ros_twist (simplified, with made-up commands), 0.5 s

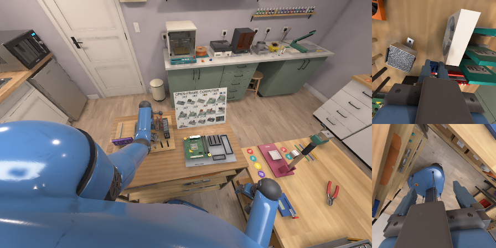R 300 -240 955, 0 0 -100, -26 -97 0, 94. L 562 477 914, 0 0 -100, 90 43 0, 21. Base. Head 20 52. Camera 101 26 1703, 58 21 -79, 34 -94 0

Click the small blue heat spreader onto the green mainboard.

right_twist: {linear: {x: 0.000, y: 0.000, z: 0.000}, angular: {x: 0.00, y: 0.00, z: 0.00}}
right_gripper: {position: 0.094}
left_twist: {linear: {x: -0.032, y: -0.123, z: 0.120}, angular: {x: 0.00, y: 0.00, z: 0.00}}
left_gripper: {position: 0.000}
cmd_vel: {linear: {x: 0.000, y: 0.000}, angular: {z: 0.000}}
head: {pan: 0.00, tilt: 0.00}
